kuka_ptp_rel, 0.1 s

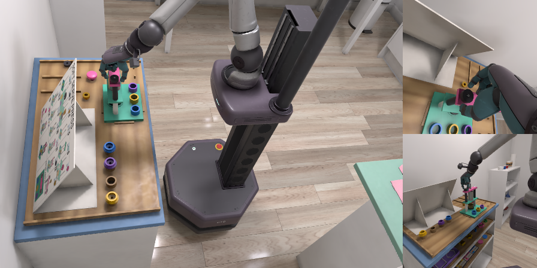R joints 49 26 62 117 -76 36 80, 523 0 223, 0 -1 -100, 96 -29 0, 24, tips 14 20 125, 15 74 125, 7 44 74, -10 40 66, -22 39 59. Torso joints 727. Base. Camera 546 880 1116, -25 -55 -79, -97 19 17

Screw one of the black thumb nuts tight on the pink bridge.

GRIP(18.1)
SET_thumb({thumb_x 0.0, thumb_y 4.0, thumb_z 0.0})
SET_index({index_x 0.0, index_y -4.9, index_z 0.0})
